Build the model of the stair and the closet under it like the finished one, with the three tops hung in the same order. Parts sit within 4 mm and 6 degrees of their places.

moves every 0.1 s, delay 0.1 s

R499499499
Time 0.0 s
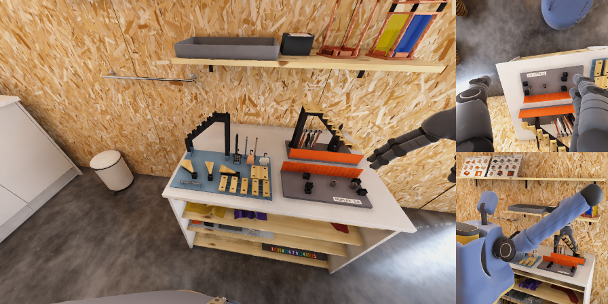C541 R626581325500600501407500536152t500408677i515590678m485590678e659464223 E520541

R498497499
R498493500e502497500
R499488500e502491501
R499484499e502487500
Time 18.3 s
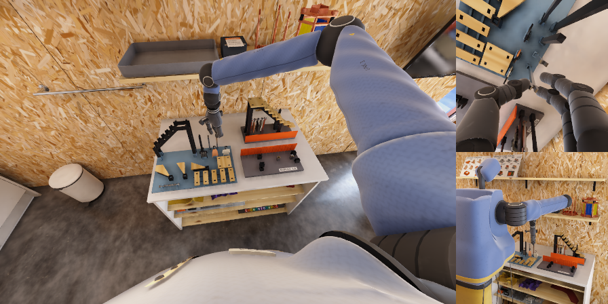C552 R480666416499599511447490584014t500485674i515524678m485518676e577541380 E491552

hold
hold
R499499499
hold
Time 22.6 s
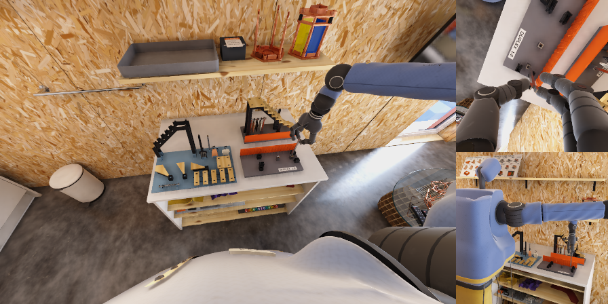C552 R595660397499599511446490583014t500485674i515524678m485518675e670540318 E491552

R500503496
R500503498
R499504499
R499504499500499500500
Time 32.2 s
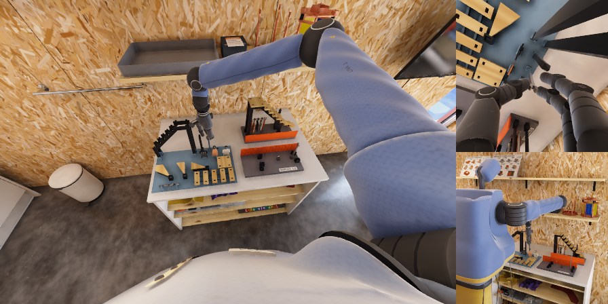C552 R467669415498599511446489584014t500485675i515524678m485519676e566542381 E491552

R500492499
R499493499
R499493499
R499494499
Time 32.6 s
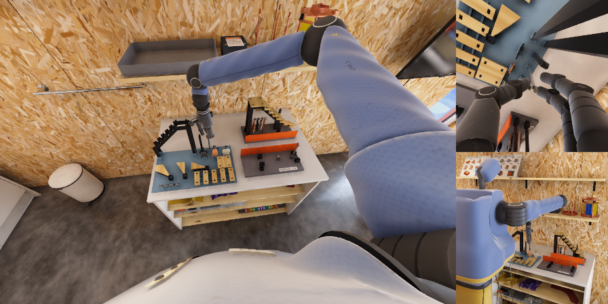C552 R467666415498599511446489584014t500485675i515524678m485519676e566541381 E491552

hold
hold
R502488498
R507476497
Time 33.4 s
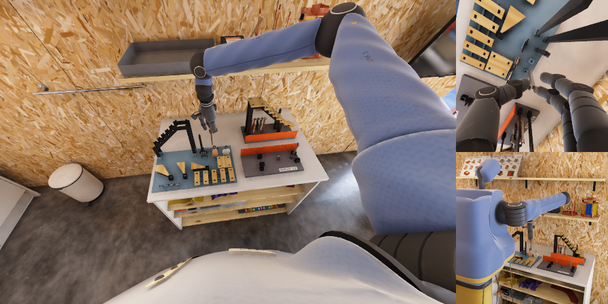C552 R475653413498599512446489584014t500485675i515524678m485518676e575533379 E491552

R545478490e538470486
R546480490e543482485
R548486490e546492484
R550489490e545496483
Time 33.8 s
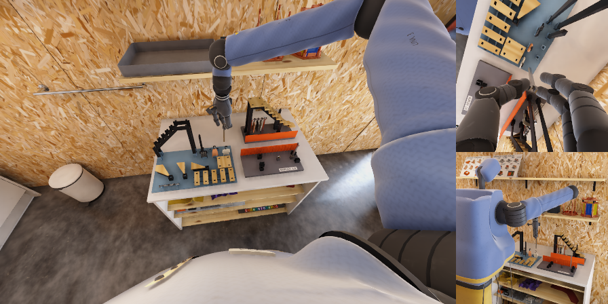C552 R494643409498599512446489583014t500485675i515524678m485518676e593520373 E491552

R550492490e547498481
R550495489
R550498489
R550499490e545504476
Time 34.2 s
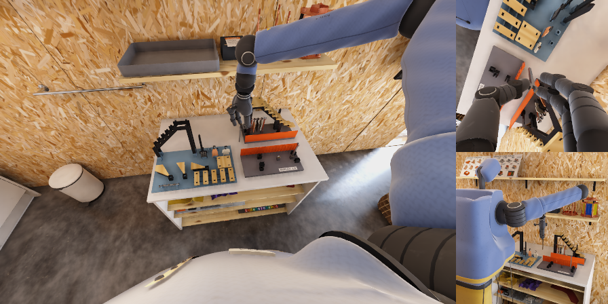C552 R516640405498599512446489583014t500485675i515524678m485518676e615519364 E491552

R550503490e542505475
R549506490e542509474
R549508490e540511473
R548511490
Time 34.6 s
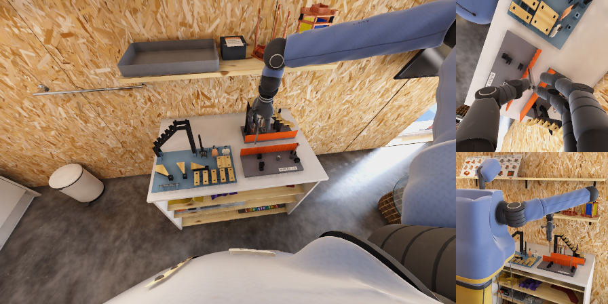C552 R539641401498599512446489583014t500485675i515524678m485518676e634521352 E491552

R547514490
R546517490
R542520491
R536521492
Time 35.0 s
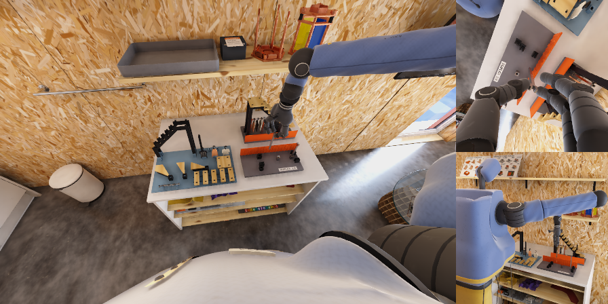C552 R560648397498599511446489583014t500485675i515524678m485518676e651528339 E491552

R526519493
R515515496
R507511497
R502505498
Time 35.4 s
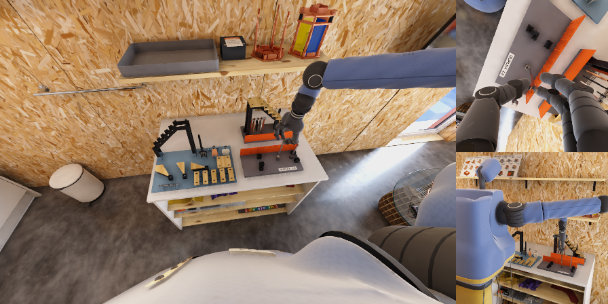C552 R573657394498599511446489584014t500485675i515524678m485518676e659534332 E491552

R500501499
hold
hold
hold
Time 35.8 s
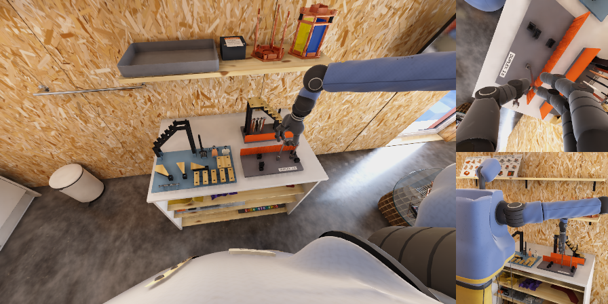C552 R574659394498599511446489584014t500485675i515524678m485518676e660535331 E491552

hold
hold
R499499498
R500501497
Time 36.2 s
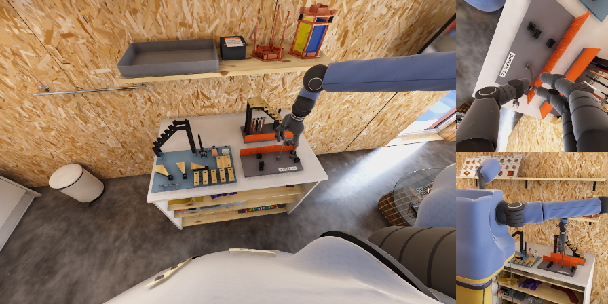C552 R574659394498599511446489584014t500485675i515524678m485518676e660535331 E491552

R500503496
R499504496
R499504497
R499504499
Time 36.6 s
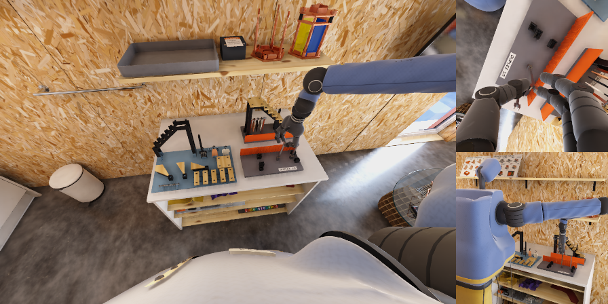C552 R574661393498599511446489584014t500485675i515524678m485518676e660536331 E491552

R499504500
R499503499
R499503499500499500500
R499503500
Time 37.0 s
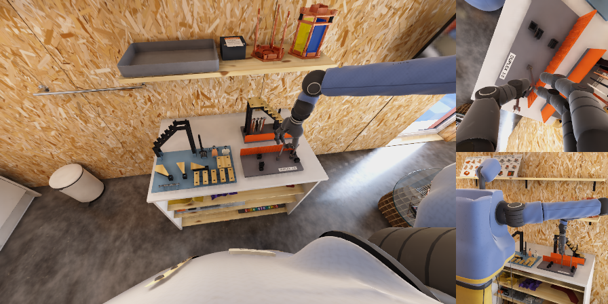C552 R574664393498599511446490583014t500485675i515524678m485518676e660537332 E491552

R499503500499499500500
R499504499
R499504499
R499503499500499499500
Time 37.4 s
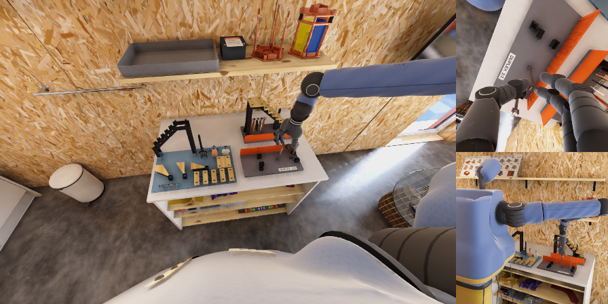C552 R574666394498599510445491583014t500485675i515524678m485518676e659538332 E491552

R499503499
R499503499500499500500
R500503499
R500502499
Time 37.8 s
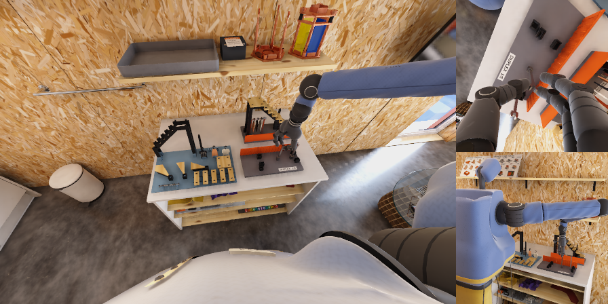C552 R574668394498600510443491582014t500485675i515524678m485518676e658539333 E491552

hold
R499499499
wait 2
Rt500495499m500504499
Rt500496498
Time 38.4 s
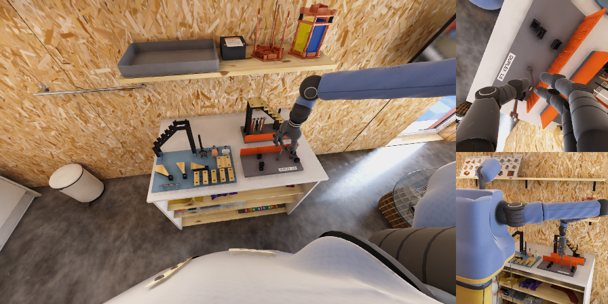C552 R574669394498600510443491582014t500485675i515524678m485518676e658540333 E491552

Rt500496499
Rt500493500m500506500
Rt500492502m500505502
Rt500493503m500503502
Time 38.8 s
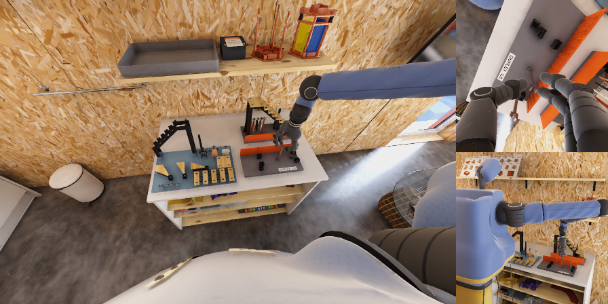C552 R574669394498600510443491582022t500480674i515524678m485523675e658540333 E491552

hold
Rm500500501
hold
hold
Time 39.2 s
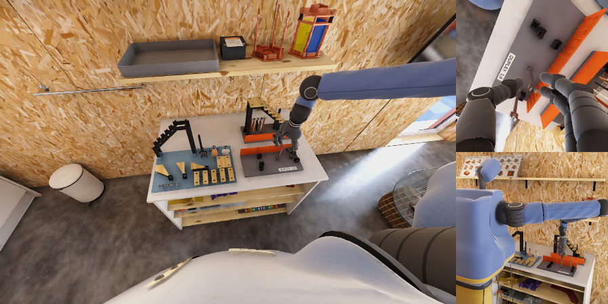C552 R574669394498600510443491582030t500473676i515524678m485526678e658540333 E491552

R499489499t500505500i500496500m500496500
R498480499e500491498
R493480497500499500500t500505500i500496500m500496500
R484485495499498500500t500503500i500497500m500496500
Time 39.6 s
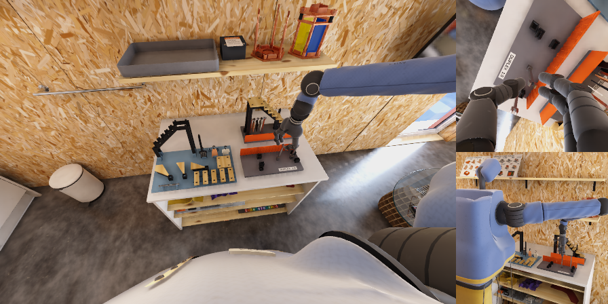C552 R573664394498599510443491582023t500477676i515521678m485523678e659537333 E491552

R471490492499495499500i500499500m500499500
R459495489499492499500t500505498i500496499m500496499
R452499487499487499500t500501500i500499500m500499500e472496528
R449501485499481499500t500504499i500497499m500497499e465495531
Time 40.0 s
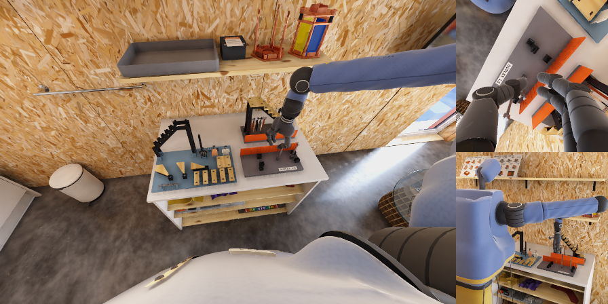C552 R559661390498600508436492576016t500481676i515518677m485520677e652535340 E491552

R448503485499477499500t500498501i500501501m500500501e463497531
R449504485498474499500e462499530
R449504485498472498500m500500501e460500530
R449506485499472498500e457502529
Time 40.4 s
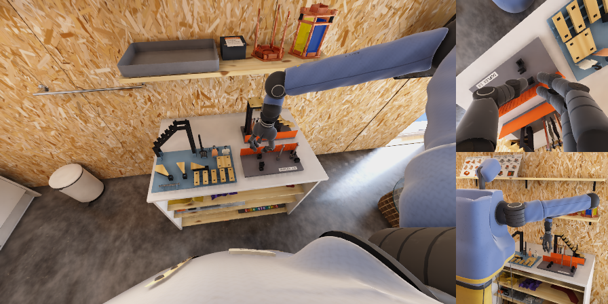C552 R537663384498600506412496548017t500480676i515519678m485520678e635532354 E491552

R449506485499472498500e453502528
R449506486499472498500e452501526
R449507486499472498500e451502524
R450508485499472498500e448503522
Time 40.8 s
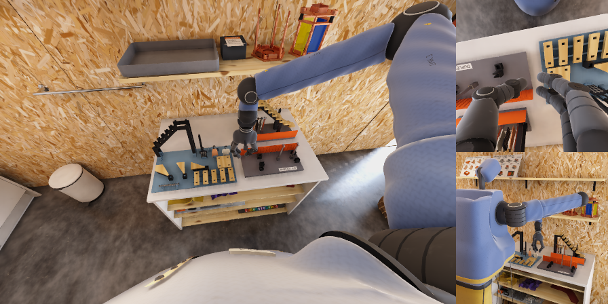C552 R514666378500600504400500506017t500479676i515519678m485519678e613532368 E491552

R450507485500472498500e447503519
R449507485500472498500e445504517
R450508485500472498500e442504514
R450508486501472498500e445503512
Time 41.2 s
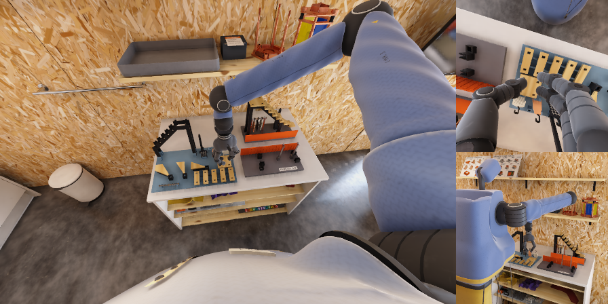C552 R492670372502600504407503463017t500479676i515519678m485519678e587533377 E491552

R450509485501472498500e445506509
R450509485501472498500e444505506
R450510485501472499500e443505502
R450509486502472499500
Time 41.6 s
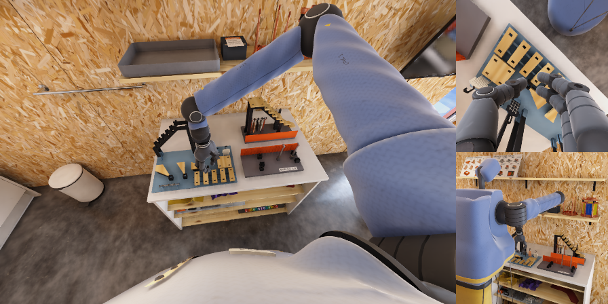C552 R470675366504600506432507427017t500479676i515519678m485519678e560535381 E491552

R450510485502472499500
R450510486502472499500
R451511485502472499500e447506493
R451512485502473500500e449505491
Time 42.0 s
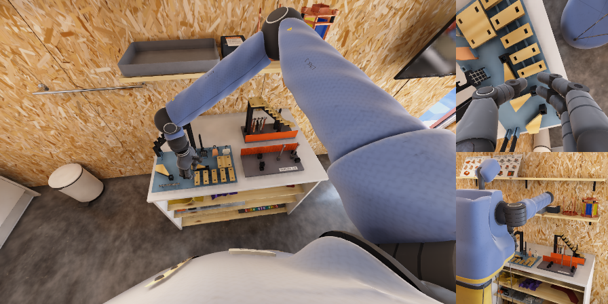C552 R448680361503599510470510405017t500479676i515519678m485519678e535536380 E491552

R451513485502476500500e451506489
R452514486502480500500
R455514487501486500500
R459514488501490501500
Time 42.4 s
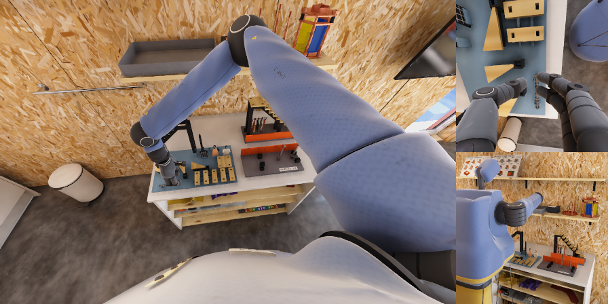C552 R427686355500599513504513401017t500479676i515519678m485519678e512539376 E491552

R468514490e478526493
R480512494501498501500e492530498
R490509497
R496506497
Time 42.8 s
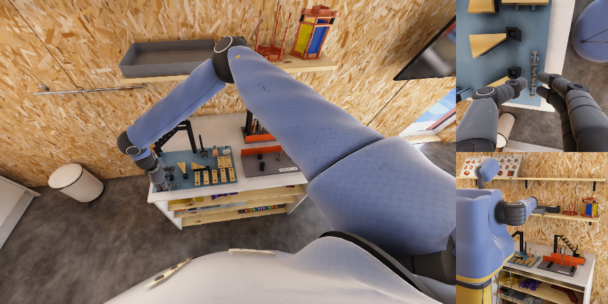C552 R415693352499599513511513401017t500479676i515519678m485519678e501549372 E491552

hold
R499500498
hold
hold
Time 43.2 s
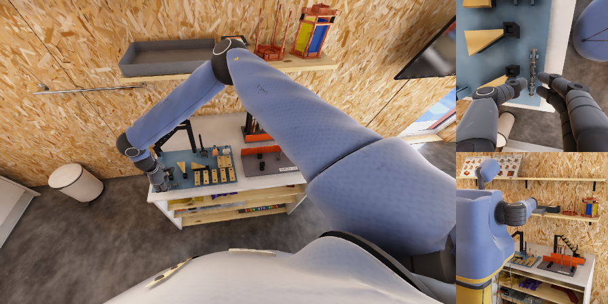C552 R414694352499599514511514402017t500479676i515519678m485519678e500551372 E491552

hold
hold
R501499500
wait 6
R499506499499500500500
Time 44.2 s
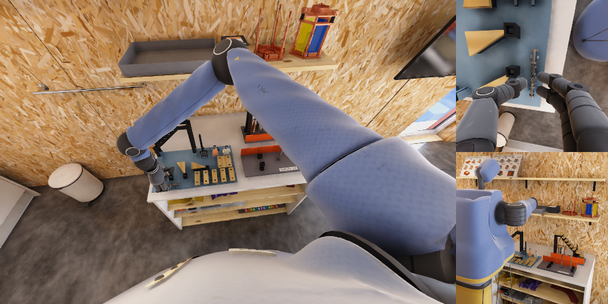C552 R414694352498599514511514402017t500479676i515519678m485519678e501551372 E491552

R498512500
R498512500
R499509499500500501500
R500506499
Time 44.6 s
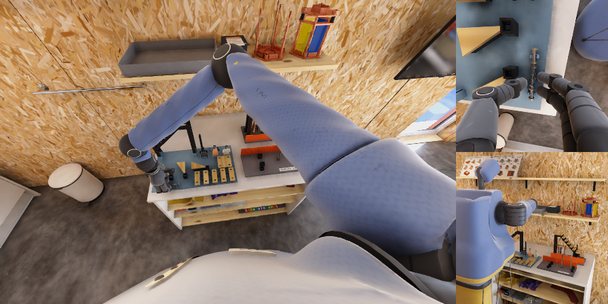C552 R414698352499599513511513401017t500479676i515519678m485519678e500554372 E491552

R501503499
R500501499
hold
hold
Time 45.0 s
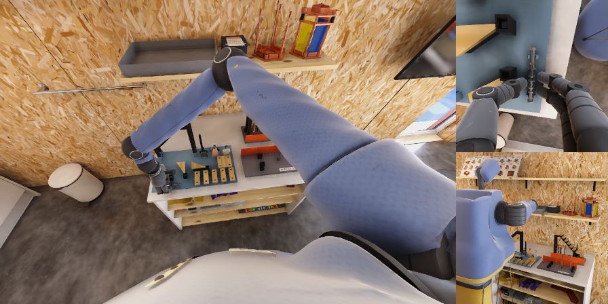C552 R414700352498599512511513401017t500479676i515519678m485519678e501556372 E491552

Rt500504500i500495500m500495500
hold
Rt500505500i500494500m500494500
Rt500505500i500494500m500494500
Rt500499500i500494500m500499500
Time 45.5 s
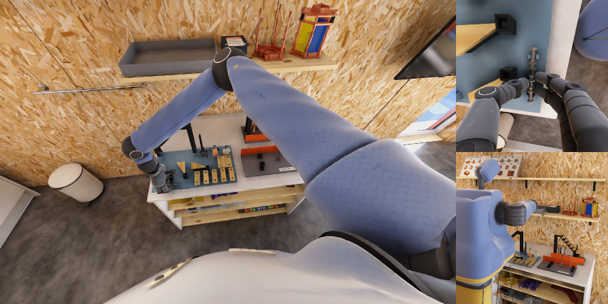C552 R414700352498599512511513401009t500483676i515515678m485515678e501556372 E491552

Rt500504498i500497498m500497498
Rt500509496i500494497m500494497
Rt500513495i500492496m500491496
Rt500511495
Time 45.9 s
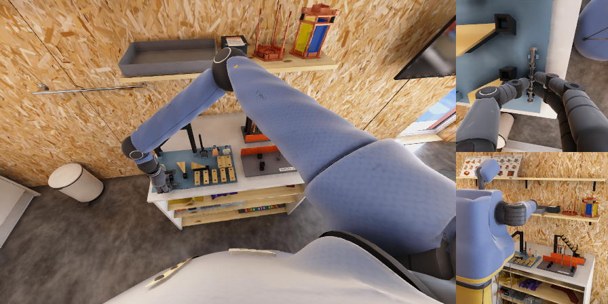C552 R414700352498599512511513401006t500484676i515513678m485513678e501556372 E491552

Rt500511496m500491497
Ri500491497
R500499499i500491496
hold
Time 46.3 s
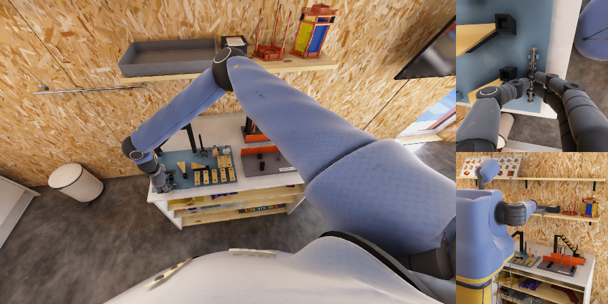C552 R414700352498599512511513401006t500485676i515513678m485513678e501556372 E491552

R501494499
R502484500
R508476502
R518472503
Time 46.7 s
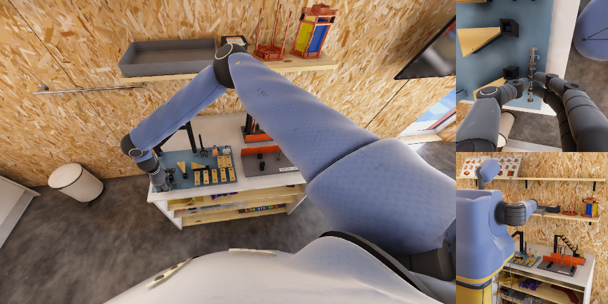C552 R415696353497599513511513401006t500485676i515512678m485513678e502554372 E491552

R529472507499500499500
R540474510
R546477512e547477513
R548480512499500500500e548480511
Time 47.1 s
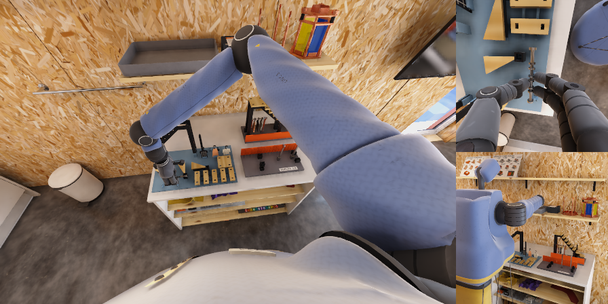C552 R429684356498599512511512401006t500485676i515512678m485513678e515545377 E491552

R549481512498500499500e552483510
R550484512e554485508
R550486513499500499500e553484505
R550487513499500499500e554488503
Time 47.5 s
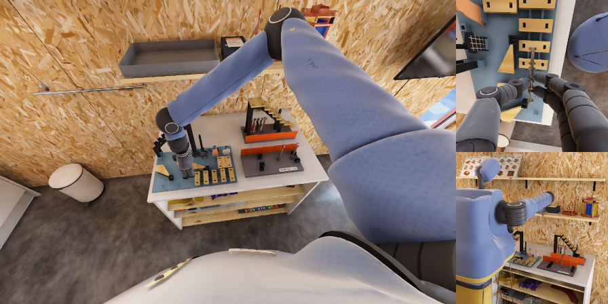C552 R451677362498599510511511401006t500485676i515512678m485513678e537536381 E491552

R549487513498500499500e552487500
R549488512
R549488512499500499500
R550489513499500499500
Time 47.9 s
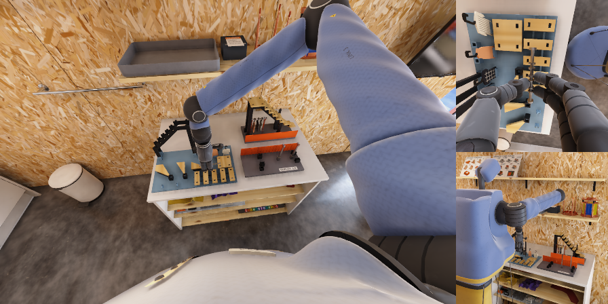C552 R474672367498600509511509401006t500485676i515512678m485513678e561530381 E491552

R550490513498500499500e555490491
R550490513e554488488
R550490513499500499500e553491486
R550491513e553494484
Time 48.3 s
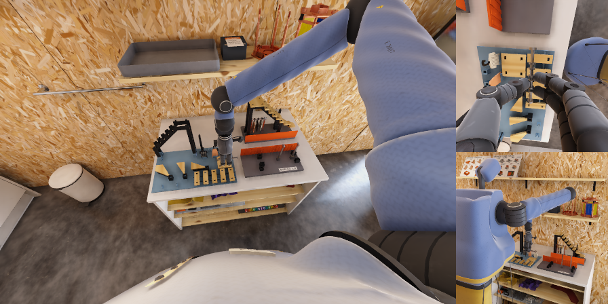C552 R496668373498600507511507401006t500485676i515512678m485513678e585525376 E491552

R550490513499500499500e554493481
R550492512498500499500e550496480
R550492513t500511495i500493497e549496478
R551492514499501499500e547496476
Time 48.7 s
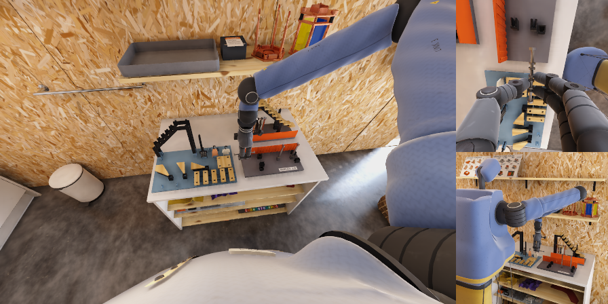C552 R519664379498600505511505401006t500485676i515512678m485513678e608522368 E491552

R551492513e547498474
R550492513499500499500e548509473
R550494513e552527471
R551495513499500499500e551530469
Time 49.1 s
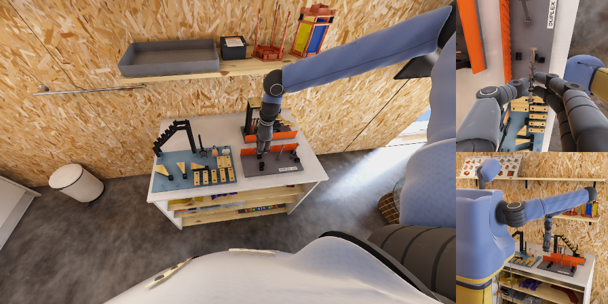C552 R542661386499600503511503401005t500485676i515513678m485513678e630522356 E491552

R551495513499500499500e540516471
R550496512499500499500e533505472
R548497513e528503474
R547499512e526505475
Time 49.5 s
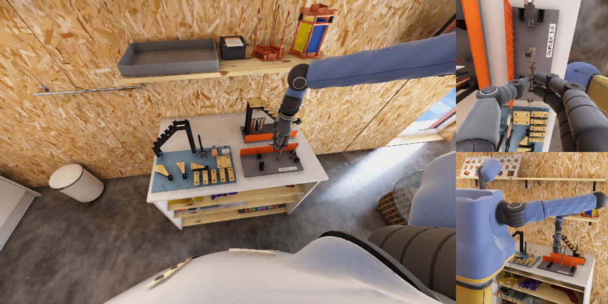C552 R565660392499600501511501401005t500485676i515513678m485513678e648529342 E491552

R540501510500500499500e519505481
R530504507
R517505504
R508505502
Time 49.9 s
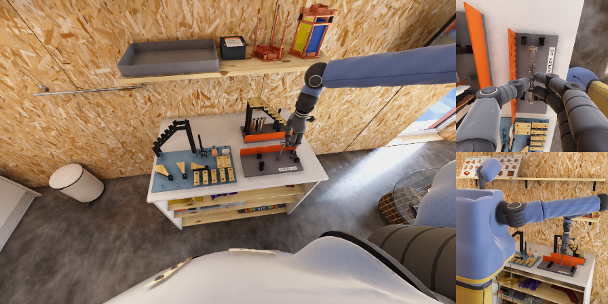C552 R581662396499600501511501401005t500485676i515513678m485513678e657531333 E491552

R502503500
hold
hold
hold
hold
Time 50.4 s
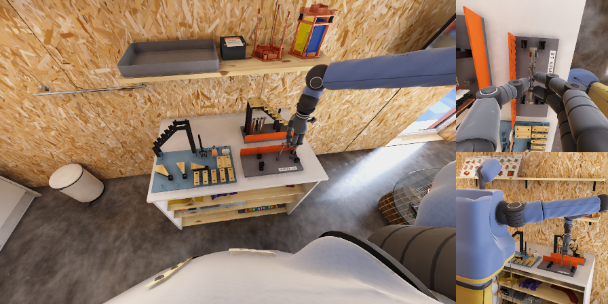C552 R583663396500600501511501401005t500485676i515513678m485513678e658532333 E491552

hold
R498498499
hold
R498498498
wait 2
